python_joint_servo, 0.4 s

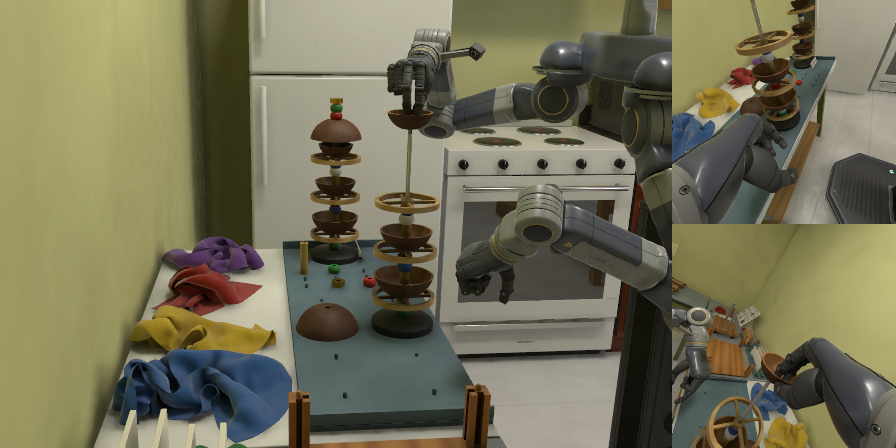R joints 38 79 -55 108 87 -57 7, 457 22 422, 19 51 -84, 43 72 54, 0, tips 16 38 123, 25 51 125, 6 53 125, -10 43 56, -22 42 51. L joints 85 37 -71 108 81 -97 -22, 354 217 140, -29 -31 -91, -72 70 0, 19, tips 15 -23 125, 16 -71 125, 6 -43 74, -10 -40 66, -22 -39 60. Torso joints 622. Base. Camera 747 1347 601, -11 -95 -28, -99 11 1
right.servo_j([0.659, 1.387, -0.958, 1.877, 1.523, -0.989, 0.126])
right.gripper.move(0.000)
right.move_thumb(0.016, 0.038, 0.123)
right.move_index(0.025, 0.051, 0.125)
right.move_middle(0.006, 0.053, 0.125)
right.move_ring(-0.010, 0.043, 0.056)
right.move_little(-0.022, 0.042, 0.051)
left.servo_j([1.484, 0.648, -1.244, 1.883, 1.411, -1.690, -0.391])
left.gripper.move(0.019)
left.move_thumb(0.015, -0.023, 0.125)
left.move_index(0.016, -0.071, 0.125)
left.move_middle(0.006, -0.043, 0.074)
left.move_ring(-0.010, -0.040, 0.066)
left.move_little(-0.022, -0.039, 0.060)
torso.move(0.622)
base.move(0.000, 0.000, 0.000)

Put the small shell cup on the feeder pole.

right.servo_j([0.664, 1.369, -0.968, 1.887, 1.510, -0.982, 0.122])
right.move_thumb(0.018, 0.053, 0.117)
right.move_index(0.022, 0.044, 0.122)
right.move_middle(0.005, 0.047, 0.121)
right.move_ring(-0.011, 0.043, 0.056)
left.move_index(0.015, -0.071, 0.125)
left.move_little(-0.021, -0.039, 0.060)
